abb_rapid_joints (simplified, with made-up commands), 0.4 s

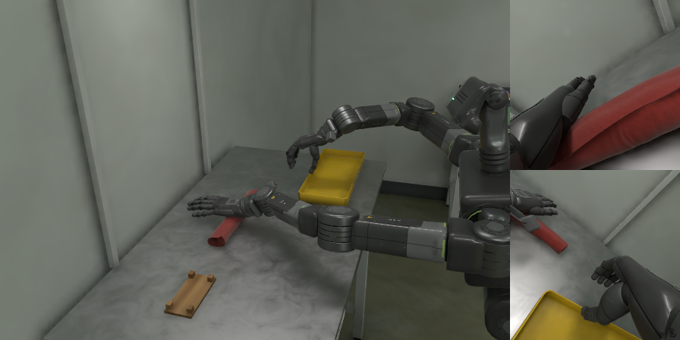R joints 112 56 -91 107 -119 69 -123, 598 -250 92, 17 0 -98, 98 -2 17, 52, tips 15 13 125, 21 80 126, 4 80 126, -12 81 122, -28 83 109. L joints 97 0 -104 42 36 -38 81, 803 -12 -20, 45 -9 -89, -89 -1 -45, 30, tips 56 -103 75, 26 -143 96, 4 -154 102, -18 -144 98, -39 -119 90. Torso joints 175. Base. Camera 215 1193 793, 32 -84 -43, -94 -34 -4
T_ROB_R: MoveAbsJ [112.2,55.8,-90.5,106.6,-119.0,68.7,-122.7], v10, fine, tool0;
T_ROB_R: g_MoveTo 51.8;
T_ROB_R: Set_thumb [14.8,13.4,125.0];
T_ROB_R: Set_index [21.3,80.1,125.5];
T_ROB_R: Set_middle [4.1,80.5,125.6];
T_ROB_R: Set_ring [-12.3,80.8,121.9];
T_ROB_R: Set_little [-27.7,82.8,109.4];
T_ROB_L: MoveAbsJ [97.3,0.1,-104.4,42.5,36.1,-38.2,81.1], v10, fine, tool0;
T_ROB_L: g_MoveTo 30.2;
T_ROB_L: Set_thumb [55.7,-103.2,75.4];
T_ROB_L: Set_index [26.5,-143.3,96.3];
T_ROB_L: Set_middle [4.5,-153.5,101.8];
T_ROB_L: Set_ring [-17.7,-144.5,97.8];
T_ROB_L: Set_little [-39.2,-119.2,89.7];
Set_torso [174.7];
Set_base [0.0,0.0,0.0];

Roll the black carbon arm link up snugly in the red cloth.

T_ROB_R: MoveAbsJ [112.4,56.0,-90.5,106.9,-119.0,68.8,-122.6], v10, fine, tool0;
T_ROB_R: g_MoveTo 52.2;
T_ROB_R: Set_thumb [14.9,13.2,124.9];
T_ROB_R: Set_index [21.3,80.3,125.5];
T_ROB_R: Set_ring [-12.2,81.0,121.9];
T_ROB_R: Set_little [-27.7,83.0,109.4];
T_ROB_L: MoveAbsJ [98.6,-0.4,-103.2,41.3,36.5,-38.4,79.3], v50, fine, tool0;
T_ROB_L: g_MoveTo 30.5;
T_ROB_L: Set_thumb [55.7,-103.2,74.4];
T_ROB_L: Set_index [27.0,-143.0,96.6];
T_ROB_L: Set_middle [4.5,-153.4,101.9];
T_ROB_L: Set_ring [-17.3,-144.2,97.4];
T_ROB_L: Set_little [-39.5,-122.3,85.5];
Set_base [0.0,-0.1,0.0];
